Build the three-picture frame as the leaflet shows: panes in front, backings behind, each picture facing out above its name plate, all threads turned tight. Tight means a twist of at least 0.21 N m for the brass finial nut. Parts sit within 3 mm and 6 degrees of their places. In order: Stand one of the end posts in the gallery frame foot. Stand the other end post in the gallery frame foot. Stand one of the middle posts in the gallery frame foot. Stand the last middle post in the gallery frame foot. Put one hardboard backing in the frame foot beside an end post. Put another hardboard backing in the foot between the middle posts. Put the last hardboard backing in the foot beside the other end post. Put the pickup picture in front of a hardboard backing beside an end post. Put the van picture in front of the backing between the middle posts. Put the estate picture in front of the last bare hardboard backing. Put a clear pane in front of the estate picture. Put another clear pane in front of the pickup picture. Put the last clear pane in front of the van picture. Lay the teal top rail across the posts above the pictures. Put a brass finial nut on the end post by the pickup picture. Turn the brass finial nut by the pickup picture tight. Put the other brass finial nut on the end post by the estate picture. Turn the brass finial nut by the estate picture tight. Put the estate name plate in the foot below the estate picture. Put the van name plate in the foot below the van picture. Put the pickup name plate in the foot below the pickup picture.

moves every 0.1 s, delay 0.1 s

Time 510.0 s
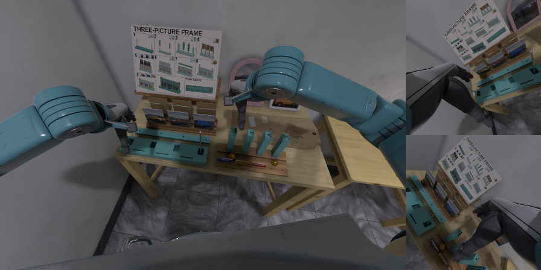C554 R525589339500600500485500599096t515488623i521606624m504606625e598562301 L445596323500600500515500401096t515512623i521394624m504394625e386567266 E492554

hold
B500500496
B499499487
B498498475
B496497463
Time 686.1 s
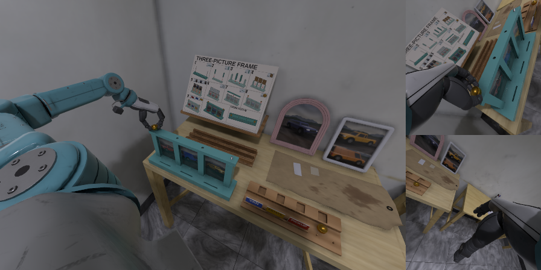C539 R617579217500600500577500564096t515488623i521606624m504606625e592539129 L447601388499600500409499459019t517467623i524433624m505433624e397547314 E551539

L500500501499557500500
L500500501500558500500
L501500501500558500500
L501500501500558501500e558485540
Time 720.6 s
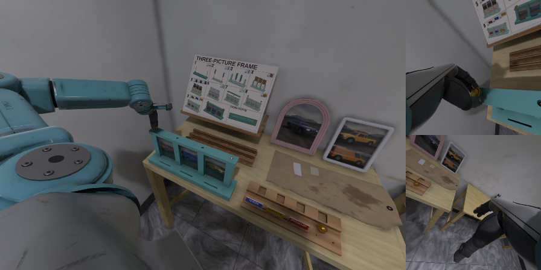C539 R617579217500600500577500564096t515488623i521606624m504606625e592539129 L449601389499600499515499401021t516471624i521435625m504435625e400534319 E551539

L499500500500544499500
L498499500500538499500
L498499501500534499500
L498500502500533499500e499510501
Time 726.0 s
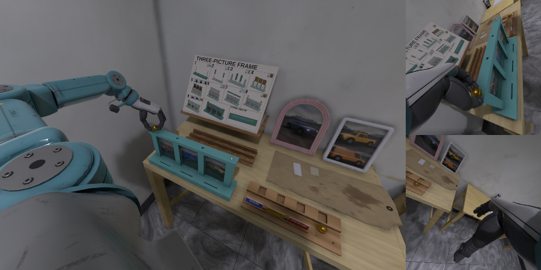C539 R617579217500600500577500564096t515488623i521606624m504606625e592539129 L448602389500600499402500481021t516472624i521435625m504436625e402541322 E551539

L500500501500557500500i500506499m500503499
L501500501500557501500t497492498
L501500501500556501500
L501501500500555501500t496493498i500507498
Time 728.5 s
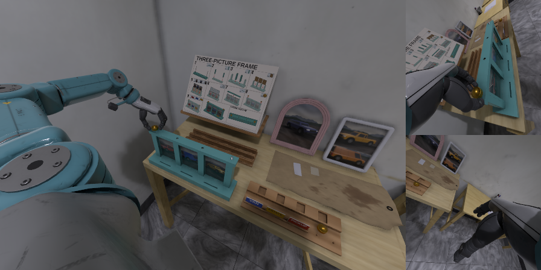C539 R617579217500600500577500564096t515488623i521606624m504606625e592539129 L448602389499600499404499473031t516476624i522430625m504430625e401541320 E551539

L500500500501458499500
L500499500501462499500
L501500499500465499500
L502500499500465499500e499494497
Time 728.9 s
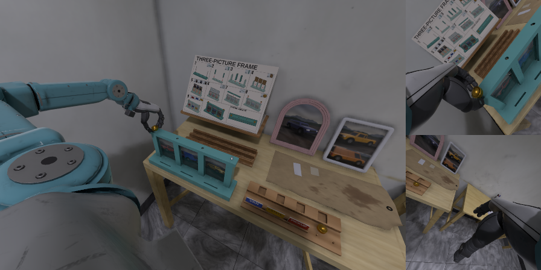C539 R617579217500600500577500564096t515488623i521606624m504606625e592539129 L448602389499600500437499422031t515476624i522430625m504430625e396534313 E551539

L501500500500463500500
L499499501501469500500
L500499501501483500500
hold
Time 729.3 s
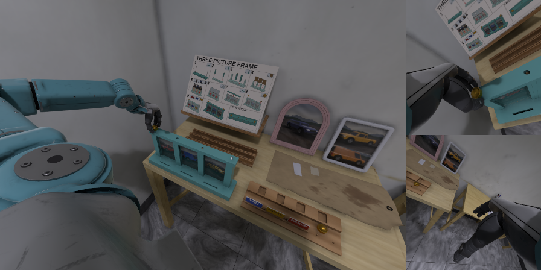C540 R617579217500600500577500564096t515488623i521606624m504606625e592539129 L448602389500600500481500402031t515476624i522430625m504430625e396533313 E551539

hold
hold
L499500500t500496500i500504500m500504500
L499501500
Lt500496500i500504500m500504500
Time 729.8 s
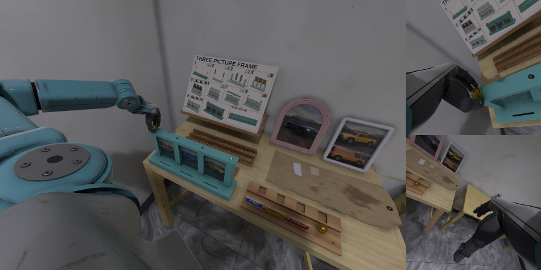C539 R617579217500600500577500564096t515488623i521606624m504606625e592539129 L448602389500600500485500401030t516476624i522431625m504431625e396533313 E551539

Lt500497500i500504500m500504500
Lt499502500i500499500m500504500
Lm500504500
Lm500504500
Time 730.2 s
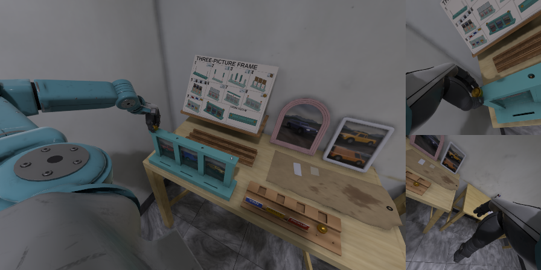C539 R617579217500600500577500564096t515488623i521606624m504606625e592539129 L448602389500600500485500401023t516473624i522434626m504436625e396533313 E551539

Lm500505500
L500500499t501493499i499504499m501501499
Lt502479494i499513496m501505497
Lt503468488i499520493m501509495
Lt502475491i499517494m500509496
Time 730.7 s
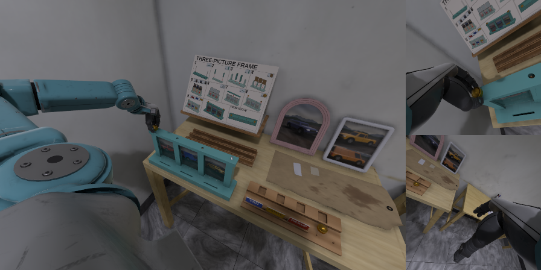C540 R617579217500600500577500564096t515488623i521606624m504606625e592539129 L448602389500600500485500401020t515472624i521434625m504438625e396533313 E551539

Lt502479493i499515495
hold
hold
Lm501508497
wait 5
L500500500500506500500
L500500500500513500500
L500500500500517500500
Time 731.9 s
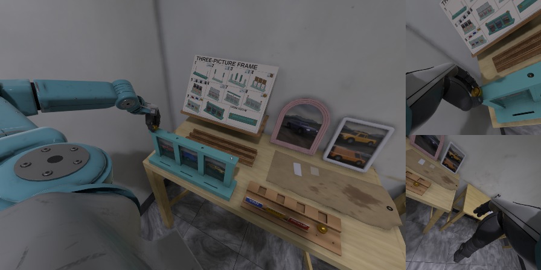C540 R617579217500600500577500564096t515488623i521606624m504606625e592539129 L448602389500600500482500402019t516471624i521435625m504439625e396533313 E551539

L500500500500516500500
L500499500500510500500t499475490i499518494m501508496
Lt499471489i499520493m501509496
Lt499468487i499522492
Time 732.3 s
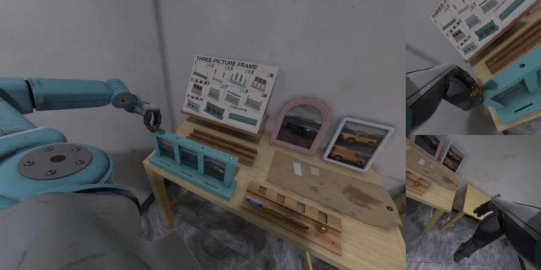C540 R617579217500600500577500564096t515488623i521606624m504606625e592539128 L448602389499600500463500407018t518471624i521434625m504440624e396531312 E551539

Lt501469487m500509496
Li500523491
L502500499500504499500
L502500499500512500500e499503499
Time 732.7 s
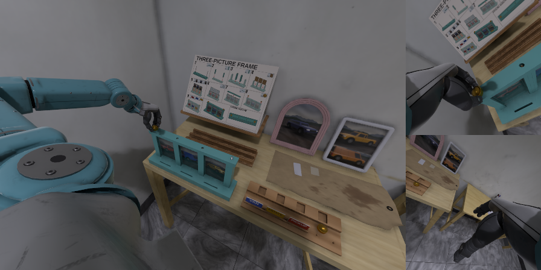C540 R617579217500600500577500564096t515488623i521606624m504606625e592539128 L448602389500600500462500408017t515469623i522434625m504441624e396531312 E551539

L502500500500514500500
hold
hold
hold
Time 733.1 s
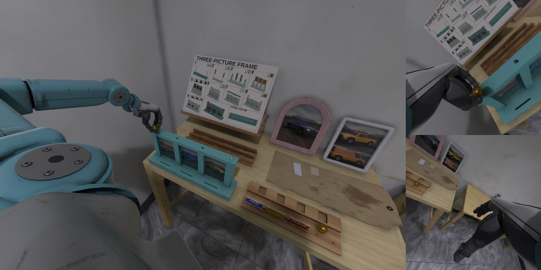C540 R617579217500600500577500564096t515488623i521606624m504606625e592539129 L448602389500600500450500413016t515469623i523435625m504441624e396532312 E551539

L502500499500508500500
L502499499500515500500
L502499499500512500500
hold
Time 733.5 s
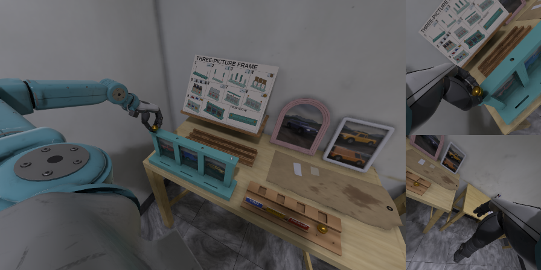C540 R617579217500600500577500564096t515488623i521606624m504606625e592539128 L448602389500600500440500420016t515469623i523435625m504441624e396533312 E551539

hold
hold
L502500499499509500500
L502500499499516500500
L502499499500512500500
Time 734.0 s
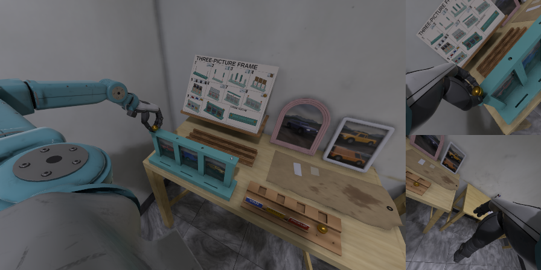C540 R617579217500600500577500564096t515488623i521606624m504606625e592539128 L448602389500600500436500423016t515469623i523435625m504441624e396534312 E551539

L502499499500505500500
Lt503470487m501507497
hold
hold
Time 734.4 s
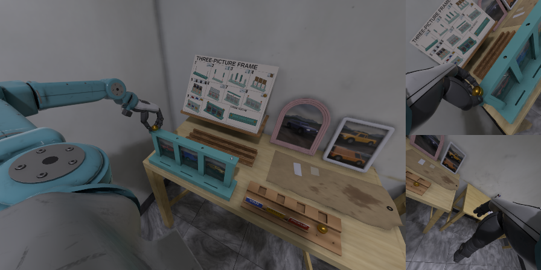C540 R617579217500600500577500564096t515488623i521606624m504606625e592539128 L448602389500600500428500430016t517469623i523434625m504441624e396535313 E551539

L500500500500500500500
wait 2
L501500499
Lt500481493i497515495m500504498
Lt500497499i499503499m500501499
Lt500501500i501499500m500499500
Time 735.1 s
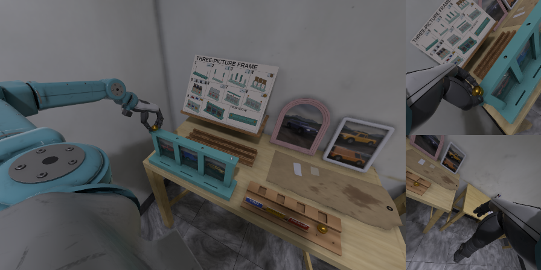C540 R617579217500600500577500564096t515488623i521606624m504606625e592539128 L447602389500600500429500430017t517470624i522434625m504441624e396535313 E551539

Lt500501500i501499500m500499500
Lt500501500i501498500m500498500
Lt500502500i500498500m500497500
Lt499505500i500495500m500491500
Lt499505500i499495500m501489500
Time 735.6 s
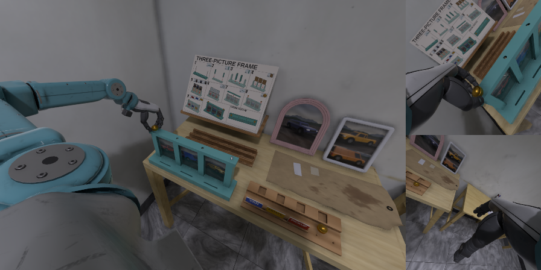C540 R617579217500600500577500564096t515488623i521606624m504606625e592539129 L448602389500600500428500430022t517472624i523431625m504438624e396535313 E551539

Li498498500
Li498501500m500497500
Lt499500501i499503501m500501501
Li500502501
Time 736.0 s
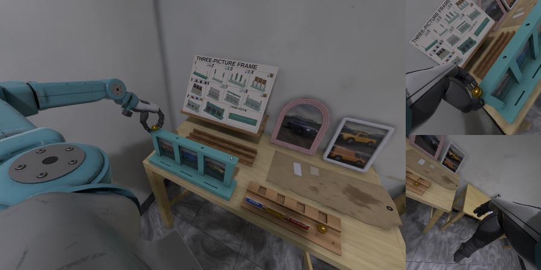C539 R617579217500600500577500564096t515488623i521606624m504606625e592539129 L448602389500600500428500430034t516477624i522428625m504428625e396535313 E551539

Li500501500
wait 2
L501499500
L502499499500497500500
L502499499500488500500
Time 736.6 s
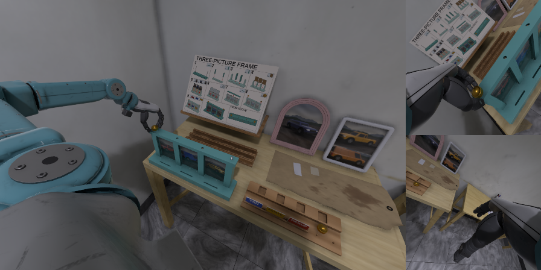C539 R617579217500600500577500564096t515488623i521606624m504606625e592539129 L448602389500600500428500430032t515477625i521430625m504430625e396535313 E551539

L501500499500479500500
L501500499500472500500e501488499
L501500500500468500500e499497498
L500499500500466499500
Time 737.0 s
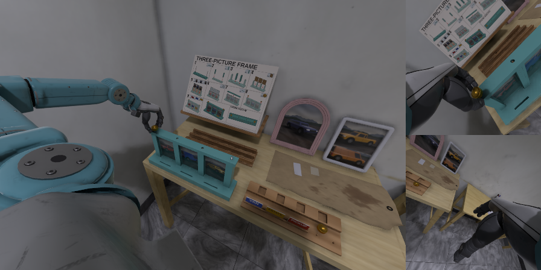C539 R617579217500600500577500564096t515488623i521606624m504606625e592539129 L448602389499600500449499414032t515477625i521430625m504430625e396531312 E551539

L500500501500464499500
L500499501501465500500
L500499501501476500500
hold
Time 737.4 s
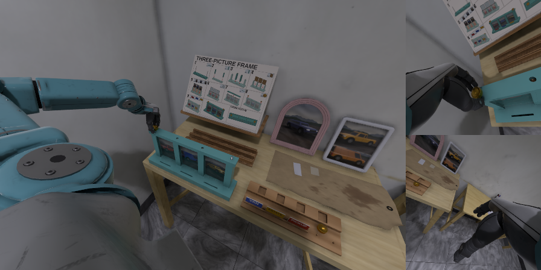C539 R617579217500600500577500564096t515488623i521606624m504606625e592539129 L448601389500600500496500400032t515477625i521430625m504430625e397532315 E551539

L500500500500498500500
hold
hold
hold
